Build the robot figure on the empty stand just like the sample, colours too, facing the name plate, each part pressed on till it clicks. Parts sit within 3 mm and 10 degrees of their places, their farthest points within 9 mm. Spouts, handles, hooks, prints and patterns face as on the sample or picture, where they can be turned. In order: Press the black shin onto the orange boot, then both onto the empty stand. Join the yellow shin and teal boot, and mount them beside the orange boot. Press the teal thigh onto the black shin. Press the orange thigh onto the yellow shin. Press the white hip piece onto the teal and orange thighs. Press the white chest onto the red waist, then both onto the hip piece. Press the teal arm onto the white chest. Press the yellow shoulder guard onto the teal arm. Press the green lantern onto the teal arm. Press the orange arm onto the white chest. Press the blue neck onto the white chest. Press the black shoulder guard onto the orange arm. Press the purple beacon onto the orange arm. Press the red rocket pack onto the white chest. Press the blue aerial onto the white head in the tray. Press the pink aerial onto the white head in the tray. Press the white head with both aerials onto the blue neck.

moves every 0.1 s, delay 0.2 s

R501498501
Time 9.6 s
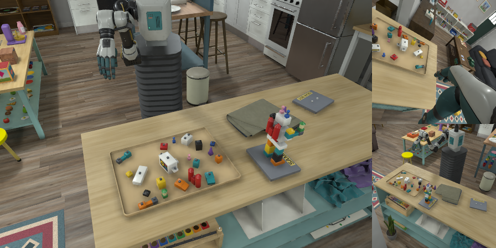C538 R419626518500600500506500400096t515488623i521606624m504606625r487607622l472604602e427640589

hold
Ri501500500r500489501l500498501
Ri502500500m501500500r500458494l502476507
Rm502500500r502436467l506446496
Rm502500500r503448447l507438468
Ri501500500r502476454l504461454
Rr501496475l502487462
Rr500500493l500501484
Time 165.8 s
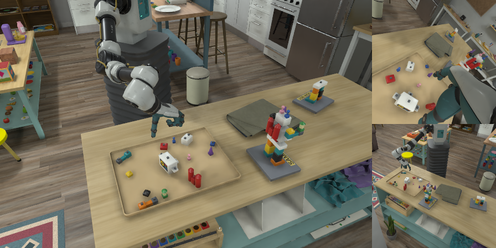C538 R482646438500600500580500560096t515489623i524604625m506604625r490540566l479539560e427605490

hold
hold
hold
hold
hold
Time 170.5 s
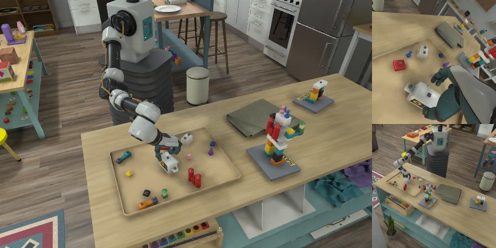C538 R481684439500600500580500559058t515510624i524583625m506584625r490540566l478539559e424636491

R499510502
R499505502
hold
hold
hold
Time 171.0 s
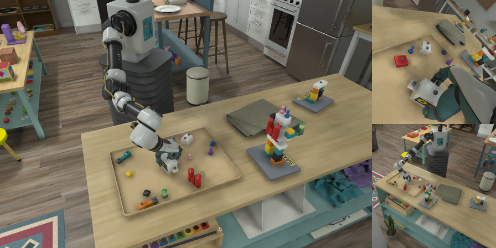C538 R481690439500600501581500559058t515510624i524583625m506584625r490540566l479539559e426637492

Rt500506500i500495500m500495500
hold
Rt500506500i500495500m500495500
Rt500504500i500495500m500495500
Rt500504500i500495500m500495500
Ri500495500m500495500
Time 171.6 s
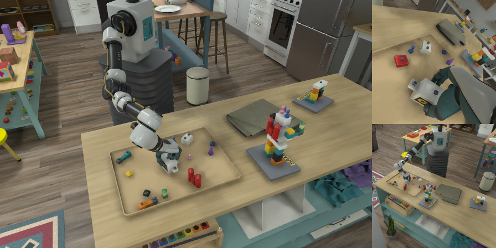C538 R481690439500600501581500559046t515517624i524577625m506578625r490540566l479539559e426637492

Rt500504500i500495500m500495500
Rt500506499i500498500m500498499
Rt501520496i499492499m500492498r500500498l500500498
Rt503532491i498486497m500487496r500500497l501500497
Rt503534489i498484496m499484495
Rt504535489i498481495m499482494r500500497l501501497
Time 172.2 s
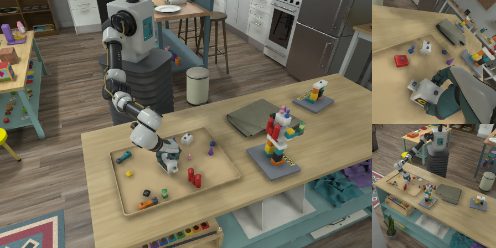C538 R481690439500600501581500559039t515520624i524574625m506574625r490540564l478539558e426637492

Rr500500497
Rl500500498
Rt503535488r500500497l500500498
hold
Rr500501497l500501498
hold
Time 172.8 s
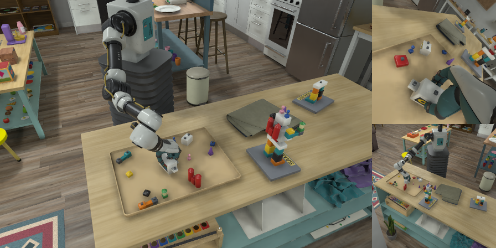C538 R481690439500600501581500559038t515520624i524573625m506573625r490540559l479540553e426637492

hold
R500488502r500501499l500501498
R499479502
R498472502500503502500
R496472504500506506500r499501499
R496481506500509510500
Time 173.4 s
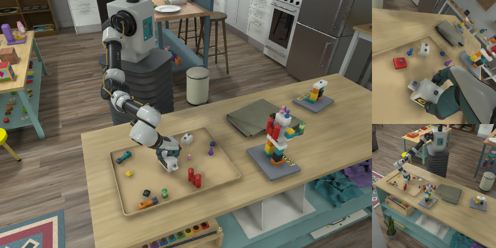C538 R481684439499600501581501558038t515520624i524573625m506573625r490542557l478542551e423636491

R495493508500512513500
R495501509500514514500
R495503509499515514500
R496503509498515513500
R496503509497516512500
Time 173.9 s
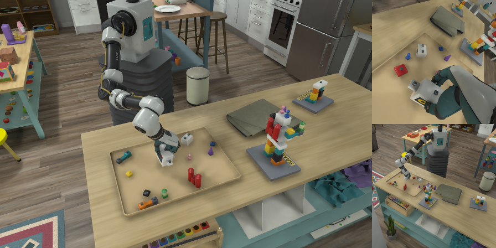C538 R478680442478598503590519540038t515520624i524573625m506573625r490542556l478542551e421638492

R496502509496517511500
R496502509496517511500
R497501509496517510500
R498501508495518508500
R498500508495518507500
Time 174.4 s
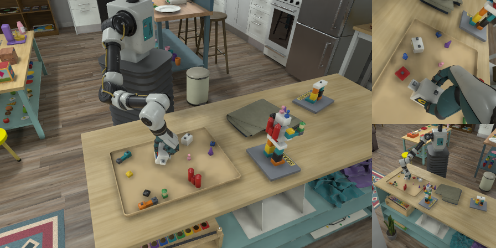C538 R475683446461592507592538512038t515520624i524573625m506573625r490542556l478542551e420643496

R498500509494519507500
R499499509494519506500
R499499509494519505500
R499498508493519504500
R499498508493518503500
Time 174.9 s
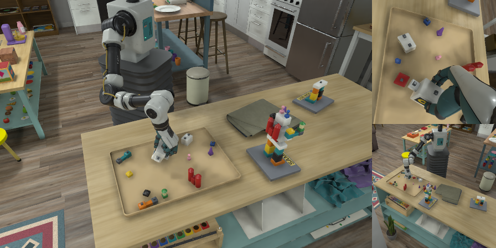C538 R474683450454588512585548478038t515520624i524573625m506573625r490542556l478542551e419648500

R500497508493519501500
R500497509493519500500
R500497508492518500500
R500496508492518500500
R500495508492519498500
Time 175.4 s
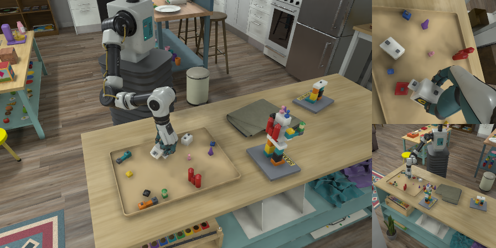C538 R474683454457589516571545446038t515520624i524573625m506573625r490542556l478542551e417653504

R500495508492519497500
R499494508492518497500
R499494508493518496500
R499493508493518495500
R499493507492518494500
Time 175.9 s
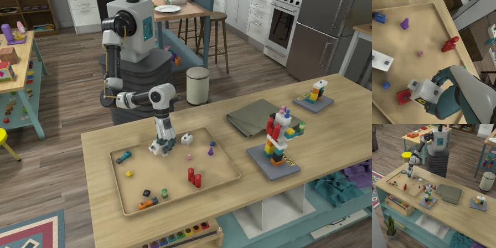C538 R475681457467593516551532420038t515520624i524573625m506573625r490542556l478542551e415657509

R499492507492518494500
R499492507492517493500
R499491507492517493500
R498491507492517492500
R497491507493516491500
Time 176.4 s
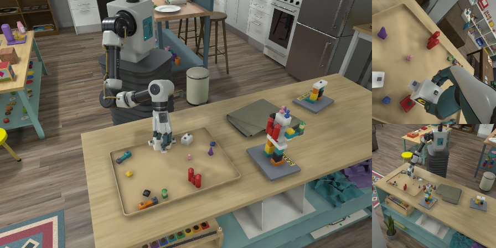C538 R475678460484598510523514404038t515520624i524573625m506573625r490542556l478542551e413660514

R497492507493516491500
R497494506493515492500
R498498506494512493500
R499506504496507495500
R499513502
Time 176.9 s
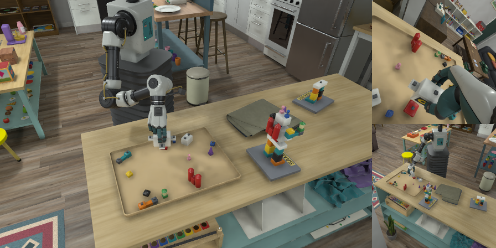C538 R474676462499600502501502400038t515520624i524573625m506573625r490542556l478542551e410664520

R499511501500501500500
hold
hold
hold
hold
hold
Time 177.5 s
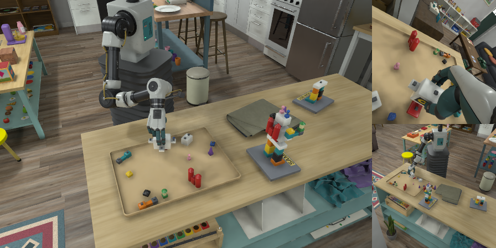C538 R474680463501600500498500400038t515520624i524573625m506573625r490542556l478542551e409665522

R501498500
hold
R501498501
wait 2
R501497507
R501497513500501500500
R501499517500502500500
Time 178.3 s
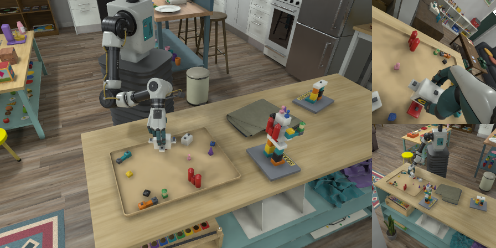C538 R474680463501600500498500400038t515520624i524573625m506573625r490542556l478542551e410666523

R501502517
R501504513500501500500
R501504509
R500504504
R500505502
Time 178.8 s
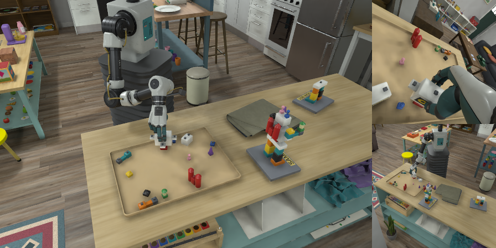C538 R475682470501600500496500400038t515520624i524573625m506573625r490542556l478542551e413669530

R500505501
R501504501
R500503501
R500503501
R500502501
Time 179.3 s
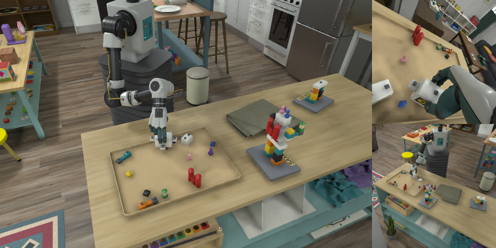C538 R475685470501600501496501400038t515520624i524573625m506573625r490542556l478542551e412670532

hold
hold
R500502502
R500505502
R500507502
R500509502
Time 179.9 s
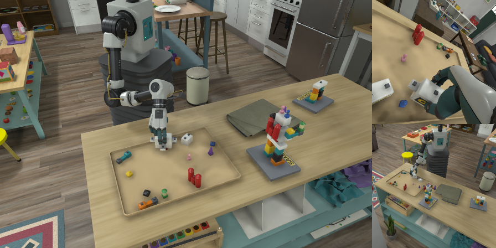C538 R475686470501600500496500400038t515520624i524573625m506573625r490542556l478542551e412670532

R499510502
R499511502
hold
hold
hold
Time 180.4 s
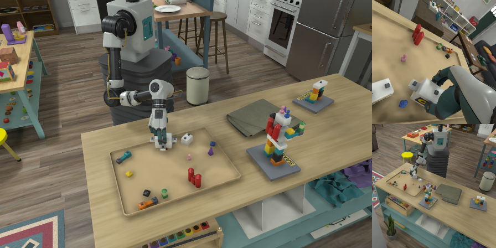C538 R475686470502600499496499400038t515520624i524573625m506573625r490542556l478542551e411670533

R500506502
R500503502
R501501501
R501500501
R500499502
R500499502
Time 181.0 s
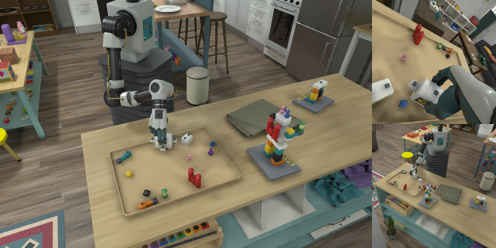C538 R475686470501600500496500400038t515520624i524573625m506573625r490542556l478542551e412670532

hold
hold
R500490501
R501480501
R503467497
R506461493
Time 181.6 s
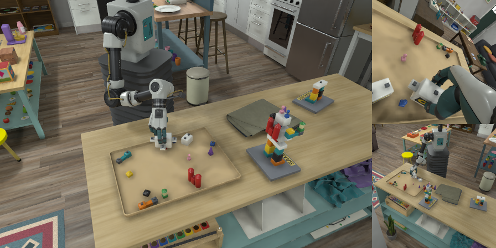C538 R475681470501600501496501400038t515520624i524573625m506573625r490542556l478542551e413670531

R513464483
R519471475
R519481475
R514488481
R507493490
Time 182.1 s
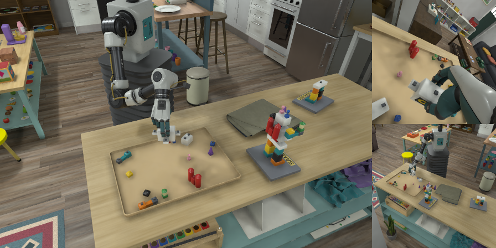C538 R482668460500600501496501400038t515520624i524573625m506573625r490542556l478542551e424664520

hold
R500497501499500499500
hold
hold
hold
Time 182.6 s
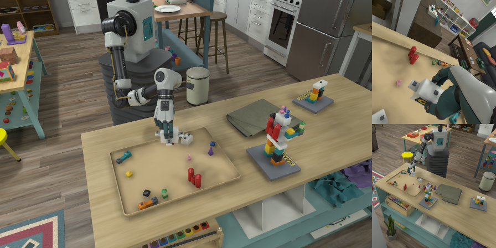C538 R483667458501600500496500400038t515520624i524573625m506573625r490542556l478542551e426663518

B502502504
B509508516
B518516533
B525524548
R507500502 B531530559
B534534565
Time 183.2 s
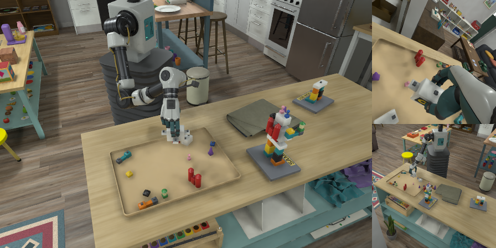C538 R498667463502600500503500400038t515520624i524573625m506573625r490542556l478542551e443663521

B534535566
B531531560
B526525550
B519518537
B510510521
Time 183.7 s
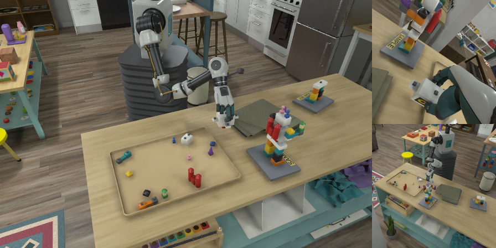C538 R554667491501600500526500403038t515520624i524573625m506573625r490542556l478542551e484663532

B505504510
B510504514
B520508528
B530513542
B537517553
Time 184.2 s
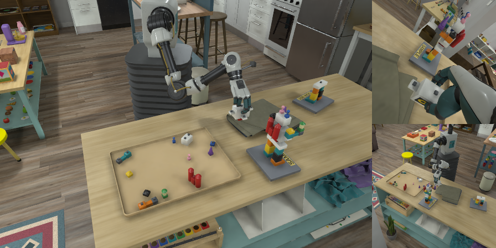C538 R568667501502600501534500406038t515520624i524573625m506573625r490542556l478542551e498663537

B542520560
B542520562
B539519558
B534516550
B527512540
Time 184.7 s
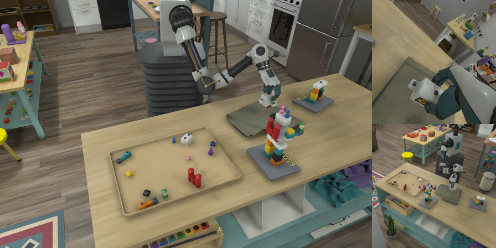C538 R615667535501600501553500415038t515520624i524573625m506573625r490542556l478542551e537663555

B517508526
B507503511
hold
hold
hold
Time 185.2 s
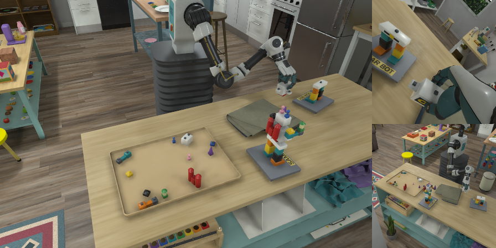C538 R633667554501600501561500421038t515520624i524573625m506573625r490542556l478542551e550663562

hold
hold
hold
hold
hold
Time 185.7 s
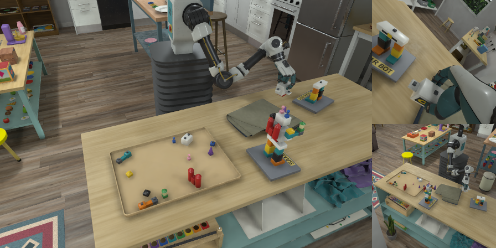C538 R633667553501600501561500421038t515520624i524573625m506573625r490542556l478542551e550663563

hold
hold
hold
R499490502
R501482501
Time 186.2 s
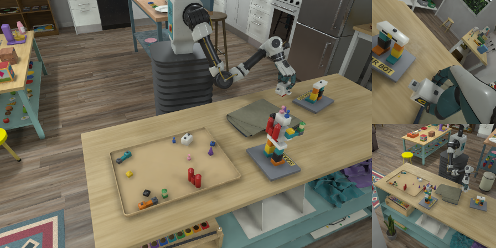C538 R633667553501600501561500421038t515520624i524573625m506573625r490542556l478542551e550663563

R509475500500501499500
R519475498500502498500
R533480497500503498500
R544486496501504499500
R550487498501504500500
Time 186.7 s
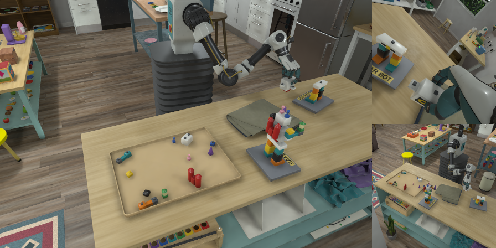C538 R640658552503600501559499420038t515520624i524573625m506573625r490542556l478542551e560658566

R551485500501504500500
R550480504
R547477507500501500500
R545472511500499500500
R542470514500498500500
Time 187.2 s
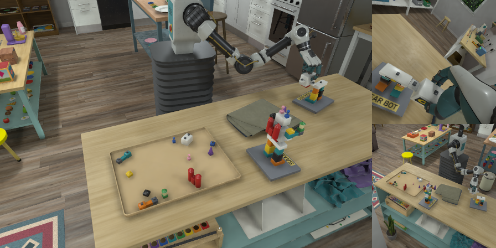C538 R666650552502600503555502417038t515520624i524573625m506573625r490542556l478542551e582642579

R540468519499497500500
R535471521498496500500
R523492517498496500500
R511514510
R503525503
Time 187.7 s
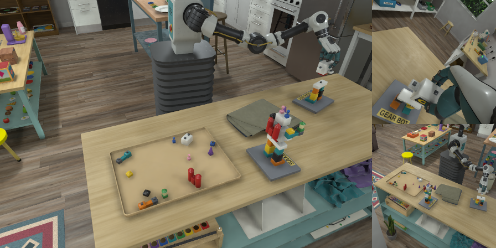C538 R684639560500600502559501420038t515520624i524573625m506573625r490542556l478542551e595619590

R500519501
R498510501
hold
hold
hold
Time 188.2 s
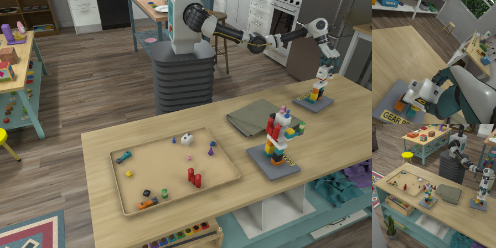C538 R685648561500600501560501420038t515520624i524573625m506573625r490542556l478542551e594623590

hold
hold
hold
R498497500
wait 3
R497501500500499500500
R497503500499499500500
R497505500
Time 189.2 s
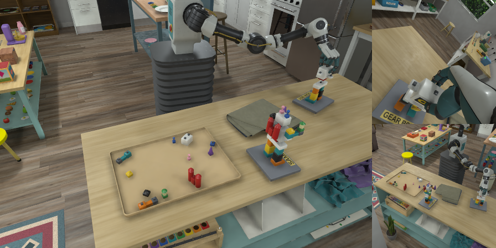C538 R685648561500600501560501420038t515520624i524573625m506573625r490542556l478542551e593623590

R498504501
R498505501
R499504501
R499504501
R498503501
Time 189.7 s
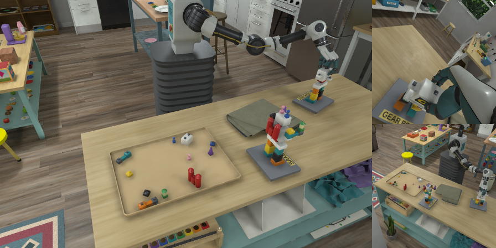C538 R685652561500600501561500420038t515520624i524573625m506573625r490542556l478542551e592625589

R498501501
hold
hold
R498502501
R498505501
R497508501
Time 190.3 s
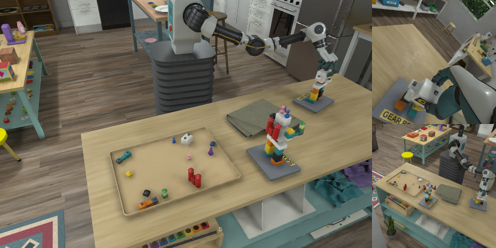C538 R685653561500600501561500420038t515520624i524573625m506573625r490542556l478542551e592626590

R497511501
R498512501
R498513501
hold
hold
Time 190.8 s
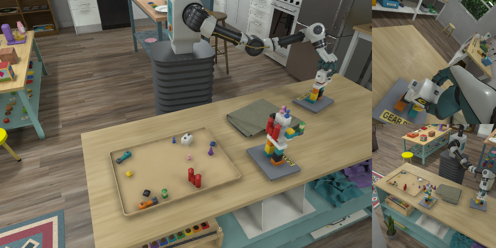C538 R685653561502600500561499420038t515520624i524573625m506573625r490542556l478542551e592626589

R497514501t504537487m500482494r500501500
R497516501
R497516501
R497517501
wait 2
R498511501
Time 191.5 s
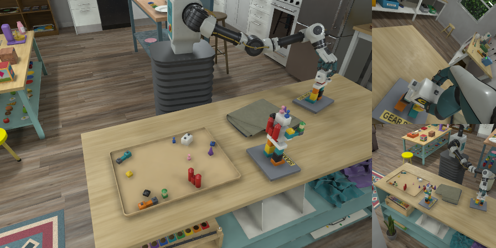C538 R685654561502600500560499420037t515520624i524573625m507573625r490543556l478542551e592627589

R498506501
R499502501
R499499501
R498498501
R498497501
hold
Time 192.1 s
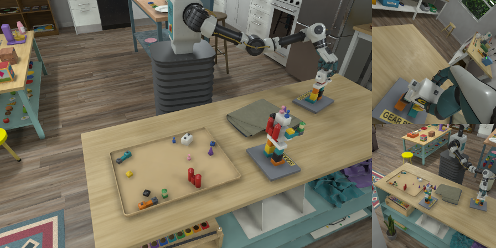C538 R685653561500600501560501420038t515520624i524573625m507573625r490543556l478542551e592626590

hold
R498496501
R498495501
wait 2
Rt501520495i499490498m499490497
Rt500500499i500499500m500499500
Rt500498500i500502500m500502500
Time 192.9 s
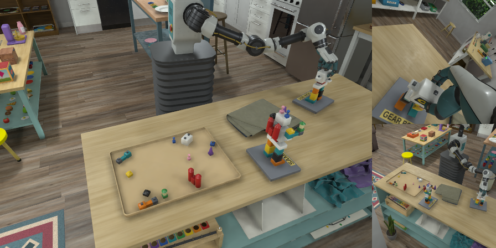C538 R685653561500600501561501420038t515520624i524573625m507573625r490543556l478542551e592626590

Rt500496500i500504500m500504500
Rt500491500i500511500m500510500r500499502l500499501
Rm500509500r500500504l501498505
Rt500495500i500505500m500505500r500499504l500499504
Rt500499500r500497504l501498504
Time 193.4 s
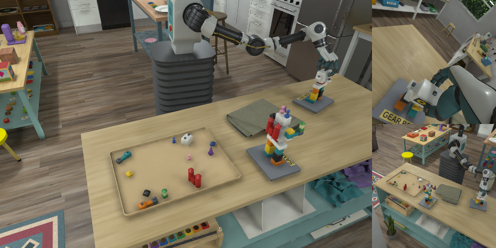C538 R685652561500600501561500420058t515510624i524584625m506583625r490542559l478540553e592626590

Rt500501500i500498500m500499500r500498504l500499504
Rr500499505l501499504
R498493501t500501500
R498486501r500500502
R497475500500499500500r500500501l500500501
